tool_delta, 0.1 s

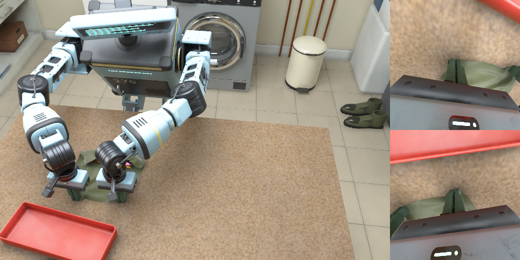R -383 982 679, 0 100 0, -99 0 17, 2. L -235 982 672, 0 100 1, -99 0 15, 2. Base. Camera 995, 0 70 71, 100 -1 0

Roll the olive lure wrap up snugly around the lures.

R489502482500501499501 L490503485500501500499
